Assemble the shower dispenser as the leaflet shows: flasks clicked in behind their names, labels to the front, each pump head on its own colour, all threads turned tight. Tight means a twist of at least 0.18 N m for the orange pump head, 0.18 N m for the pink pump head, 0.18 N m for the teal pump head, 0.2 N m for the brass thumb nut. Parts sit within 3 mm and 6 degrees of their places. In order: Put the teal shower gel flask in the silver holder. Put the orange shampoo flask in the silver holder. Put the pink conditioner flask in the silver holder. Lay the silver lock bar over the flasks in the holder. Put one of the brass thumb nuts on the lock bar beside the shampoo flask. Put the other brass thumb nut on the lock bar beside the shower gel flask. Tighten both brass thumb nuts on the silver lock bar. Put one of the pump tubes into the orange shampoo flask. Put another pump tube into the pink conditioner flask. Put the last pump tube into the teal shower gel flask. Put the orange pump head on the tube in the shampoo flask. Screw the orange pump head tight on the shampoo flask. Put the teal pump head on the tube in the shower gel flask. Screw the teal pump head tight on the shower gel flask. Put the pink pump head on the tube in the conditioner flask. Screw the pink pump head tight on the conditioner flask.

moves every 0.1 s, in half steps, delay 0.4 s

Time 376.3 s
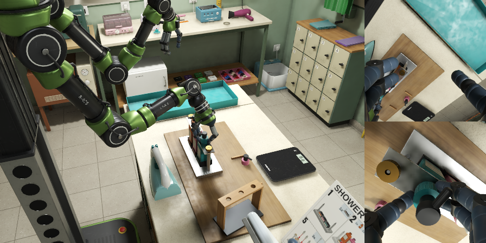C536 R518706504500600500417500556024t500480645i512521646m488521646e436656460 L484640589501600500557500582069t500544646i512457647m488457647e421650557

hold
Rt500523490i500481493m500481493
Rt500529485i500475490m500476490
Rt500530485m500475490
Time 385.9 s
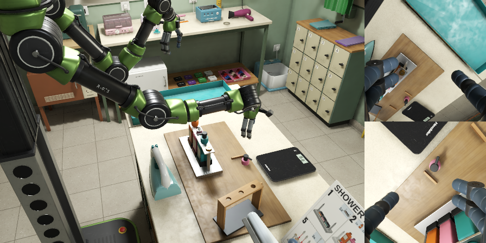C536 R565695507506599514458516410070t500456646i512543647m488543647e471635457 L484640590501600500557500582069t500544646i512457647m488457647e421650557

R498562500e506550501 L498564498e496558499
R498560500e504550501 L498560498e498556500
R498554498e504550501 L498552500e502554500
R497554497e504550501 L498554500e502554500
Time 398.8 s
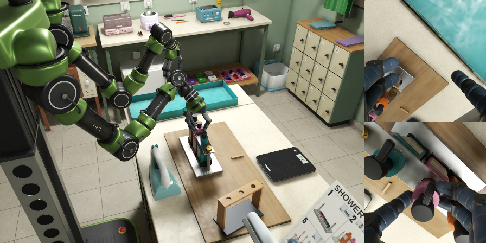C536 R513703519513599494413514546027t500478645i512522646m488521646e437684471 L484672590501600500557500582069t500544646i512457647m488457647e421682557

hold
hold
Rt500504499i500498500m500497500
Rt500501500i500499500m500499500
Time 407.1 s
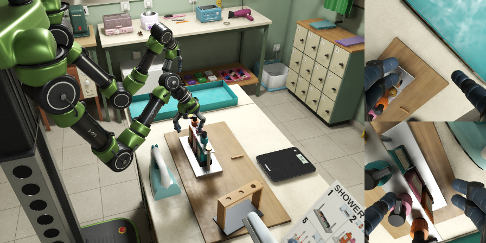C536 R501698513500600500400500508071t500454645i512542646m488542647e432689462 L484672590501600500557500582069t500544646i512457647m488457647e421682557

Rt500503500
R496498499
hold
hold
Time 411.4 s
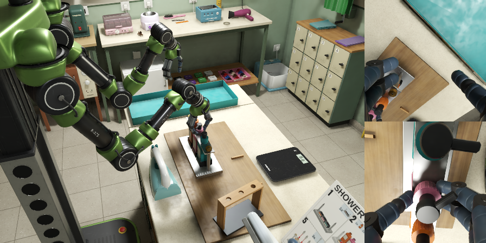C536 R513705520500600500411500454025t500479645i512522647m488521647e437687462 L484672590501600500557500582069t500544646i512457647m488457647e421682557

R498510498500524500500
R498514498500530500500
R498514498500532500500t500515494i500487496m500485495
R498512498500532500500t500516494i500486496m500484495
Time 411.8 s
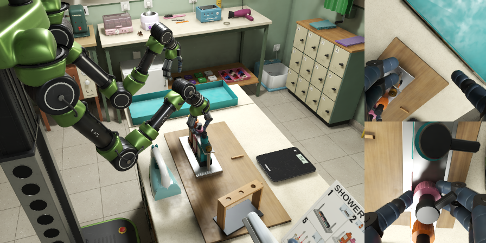C536 R513705520500600500410500456025t500479645i512522646m488521647e437687462 L484672590501600500557500582069t500544646i512457647m488457647e421682557

R498510498500534500500t500518493i500485496m500483495
R498510498500534500500i500485495
R498510498500534500500
R498510498500532500500
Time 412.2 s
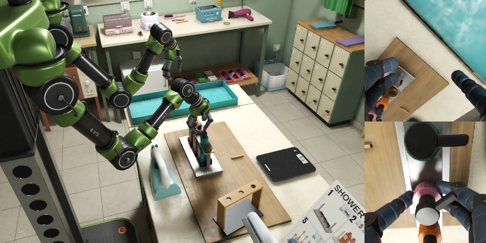C536 R513706520501600500404501471024t500479645i512521646m488521646e437687463 L484672590501600500557500582069t500544646i512457647m488457647e421682557

R498510498500532500500
R498510498500532502500
R498510498500534502500
R498510498500534500500
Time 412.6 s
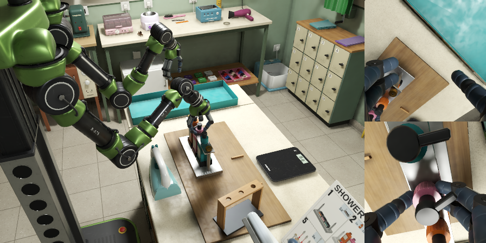C536 R513706520501600500400501490024t500480645i512521646m488521646e437686464 L484672590501600500557500582069t500544646i512457647m488457647e421682557

R498510498500534500500
R498510498498532500500
R498510498498532500500
R498510498500534500500
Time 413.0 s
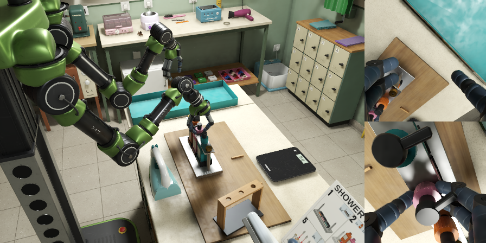C536 R513706519500600501400500509024t500480644i512521646m488521646e438685466 L484672590501600500557500582069t500544646i512457647m488457647e421682557

R498510498500534500500
R498510498500534502500
R498508498500530502500
R498508498500524500500
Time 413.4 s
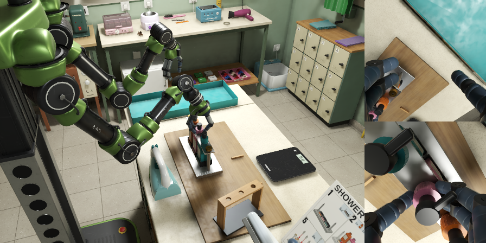C536 R513706519501600500404501527024t500480644i512521646m488521646e439684468 L484672590501600500557500582069t500544646i512457647m488457647e421682557

R498510500500518500500
R500500500500496500500
hold
R500500498
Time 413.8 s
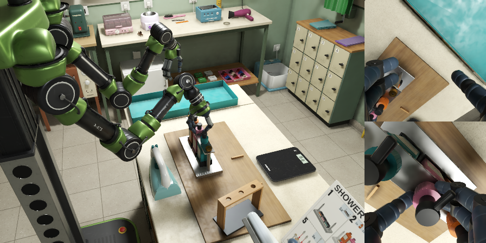C536 R513706519500600500410500544024t500480644i512521645m488521647e440683470 L484672590501600500557500582069t500544646i512457647m488457647e421682557

hold
hold
R498498500500500500500
hold
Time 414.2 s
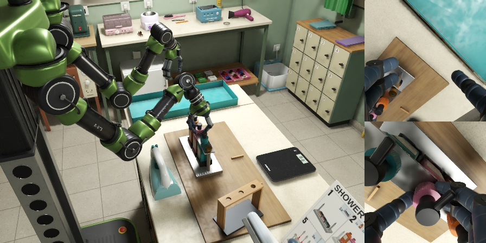C536 R513706519500600500410500544024t500480644i512521645m488521647e441683470 L484672590501600500557500582069t500544646i512457647m488457647e421682557

hold
hold
hold
hold
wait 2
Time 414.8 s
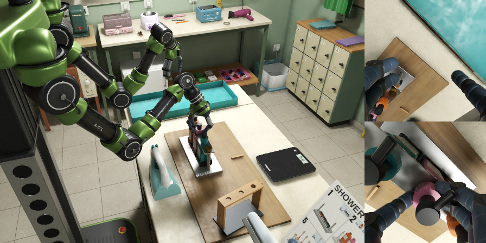C536 R513706519500600500410500543024t500480644i512521646m488521647e441683470 L484672590501600500557500582069t500544646i512457647m488457647e421682557

Rt500516494i500487497m500484495
Rt500507498i500494499m500493498
Rt500499500i500501500m500501500
Rt500498500i500502500m500502500
R498500498t500498500i500503500m500503500
Rt500497500i500503500m500504500
Rt500490500i500510500m500510500
Rt500482500i500518500m500517499
Rt500483500i500516500m500517499
Rt500488500i500511500
Rm500505500
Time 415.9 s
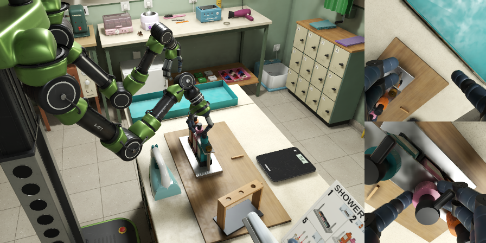C536 R513706519500600500410500543031t500476645i512524646m488524647e440683470 L484672590501600500557500582069t500544646i512457647m488457647e421682557

hold
R498498498
R498480498
R498456498500502500500
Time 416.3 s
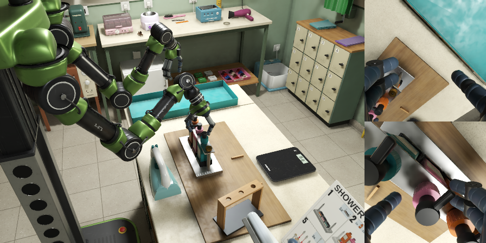C536 R513706519500600500410500543065t500458645i512541646m488541646e440683470 L484672590501600500557500582069t500544646i512457647m488457647e421682557

R500424498
R498398498
R497382485
R494380466
R488398436503500497500
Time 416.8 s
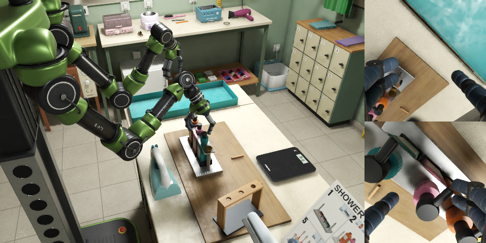C536 R513703519500600500410500544069t500456645i512542646m488543647e441682471 L484672590501600500557500582069t500544646i512457647m488457647e421682557

R484424408507500489500
R479458384505498489500
R478484372
R479504370
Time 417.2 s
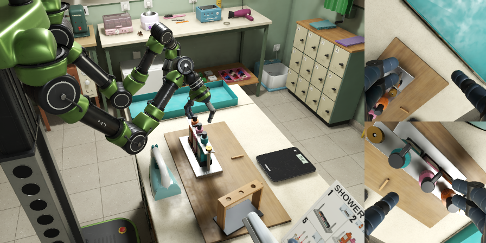C536 R513685517500600500410500544069t500456645i512542646m488543647e446678475 L484672590501600500557500582069t500544646i512457647m488457647e421682557

R481512370498500502500
R481516370497500503500
R481516370495500505500
R481516370495500505500
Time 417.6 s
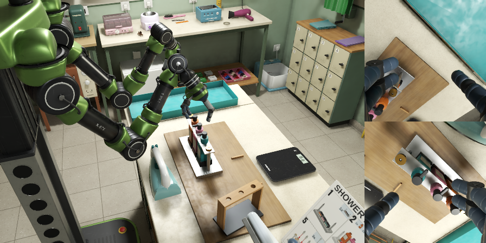C536 R510676500506600503410503543069t500456645i512542646m488543647e444682468 L484672590501600500557500582069t500544646i512457647m488457647e421682557

R481516370494500507500
R481516370496500507500
R480516372
R480514389
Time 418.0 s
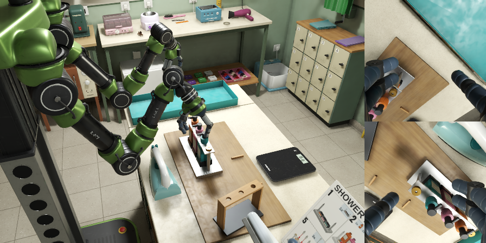C536 R507678478504600503410503543069t500456645i512542646m488543647e440688456 L484672590501600500557500582069t500544646i512457647m488457647e421682557

R484510410
R489506440498498500500
hold
hold
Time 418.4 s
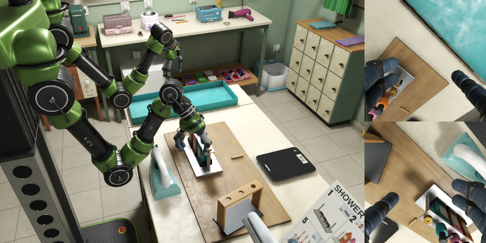C536 R504681457500600501410500543069t500456645i512542646m488543647e435691446 L484672590501600500557500582069t500544646i512457647m488457647e421682557

hold
hold
hold
hold
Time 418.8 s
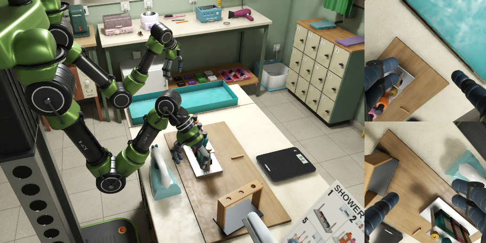C536 R502683444500600500410500543069t500456645i512542646m488543647e431693441 L484672589501600500557500582069t500544646i512457647m488457647e421682557

hold
hold
hold
hold
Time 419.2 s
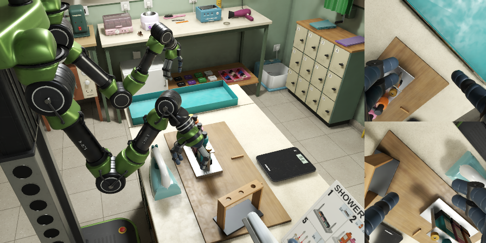C536 R502683444500600500409500542069t500456645i512542646m488543647e431693441 L484672590501600500557500582069t500544646i512457647m488457647e421682557

hold
hold
hold
hold
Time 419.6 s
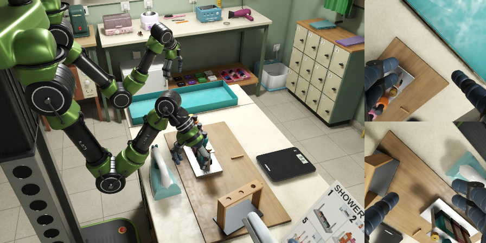C536 R502683444500600500409500542069t500456645i512542646m488543647e431693441 L484672589501600500557500582069t500544646i512457647m488457647e421682557

done
